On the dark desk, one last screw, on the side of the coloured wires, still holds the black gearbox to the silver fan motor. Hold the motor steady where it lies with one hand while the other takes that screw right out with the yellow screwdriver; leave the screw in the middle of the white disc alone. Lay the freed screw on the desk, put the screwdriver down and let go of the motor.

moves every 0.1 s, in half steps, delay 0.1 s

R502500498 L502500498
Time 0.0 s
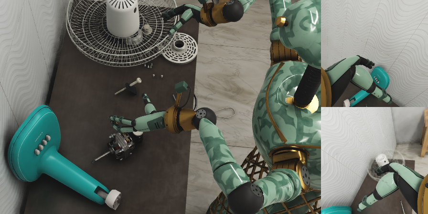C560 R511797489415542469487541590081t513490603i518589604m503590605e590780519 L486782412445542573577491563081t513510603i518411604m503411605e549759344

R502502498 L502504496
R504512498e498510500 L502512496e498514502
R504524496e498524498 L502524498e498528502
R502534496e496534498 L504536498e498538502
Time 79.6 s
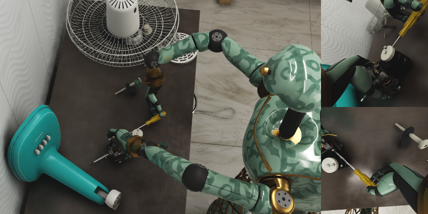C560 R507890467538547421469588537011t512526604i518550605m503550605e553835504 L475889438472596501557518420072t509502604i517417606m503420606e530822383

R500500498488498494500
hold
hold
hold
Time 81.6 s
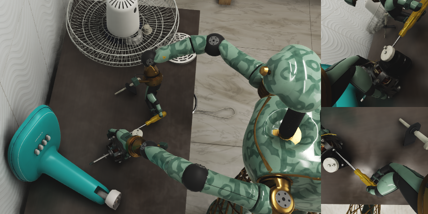C560 R507890467541540418472591531011t513526604i518550605m503550604e551838502 L475889438472596501557518420072t509502604i517417606m503420606e530822383

hold
hold
hold
hold
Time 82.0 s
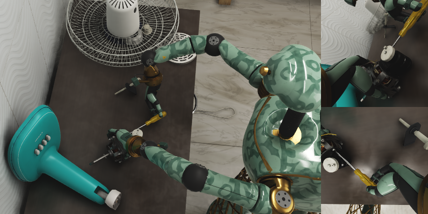C560 R507890467541540418473591531011t513526604i518550605m503550605e551838502 L475889438472596501557518420072t509502604i517417606m503420606e530822383

hold
hold
R500500498t505523491i499484493m500495498 L510506506500502498500
R498500498t507535481i499475487m501490496
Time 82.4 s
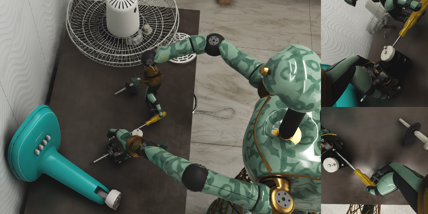C560 R507890467541540418473591531011t513526604i518550605m503550605e551838502 L475889438472596501557518420072t508502604i517417606m503420606e530822383

R496500496t508539477i499472484m501488495 L512508506502502498500
R494498494i499471484 L512508506502502496500
R492498492t508538477m500487494 L514510508502502494500
R492498490 L516510509502502494500
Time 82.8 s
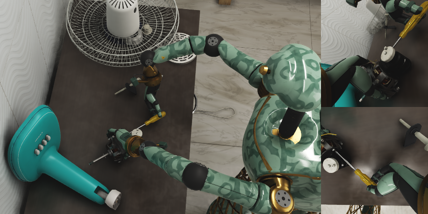C560 R507890467541540418473591531009t512528604i517550605m504550605e551838501 L475889438474596503558518420072t506502604i516416606m502420606e530822383

R492498490500502502500
R494496492
hold
L516510507t510451490
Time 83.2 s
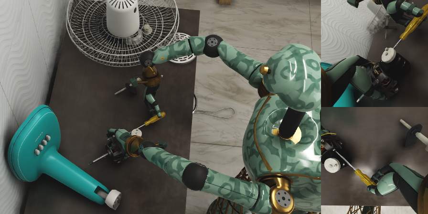C560 R506890467541540418473591531009t512528604i517550606m504550605e550838501 L475889438475597503559518421071t505502604i515416606m502420606e530822383

hold
hold
hold
hold
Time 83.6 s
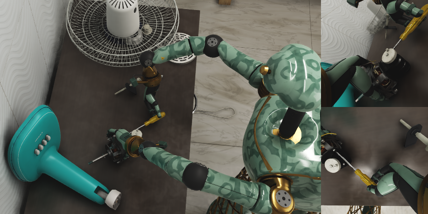C560 R506890467541540418473591531009t512528604i517550606m504550605e550838501 L475889438475597503559518421071t503501603i515416606m502420606e530822383

hold
R496498494
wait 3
L516510509500504498500
hold
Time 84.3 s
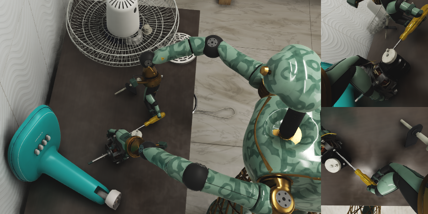C560 R506890466541540418473591531009t512528604i517550606m504550605e550838501 L475889438475597504559518421071t502501603i515416606m502420605e530822383

hold
hold
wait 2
L514510506502504496500
L514510506504504492500
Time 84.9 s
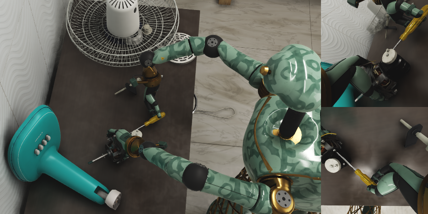C560 R506890466541540418473591531009t512528604i517550606m504550605e550838501 L476890438476597504559518421071t502501603i515416606m502420605e530822383

L514510506504504490500
L514510504504504492500
R498496494 L514510504504504492500
L516510503504504490500
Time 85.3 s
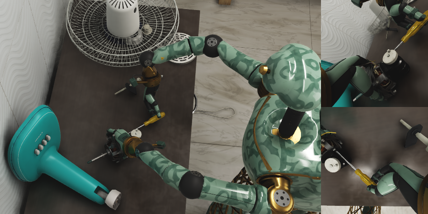C560 R506890467541540418473591531009t512528604i517550606m504550605e550838501 L475890439481598507560518422071t501501603i516416605m502419605e528826379

hold
hold
hold
hold
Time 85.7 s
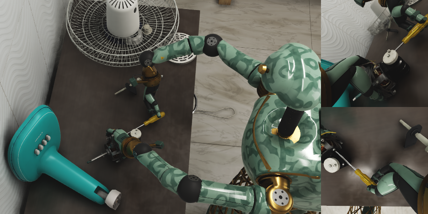C560 R506890467541540418473591531009t512528604i517550606m504550605e550838501 L475890439484598509560517422071t500500603i516415605m502419605e528829377

hold
hold
L516508503
hold
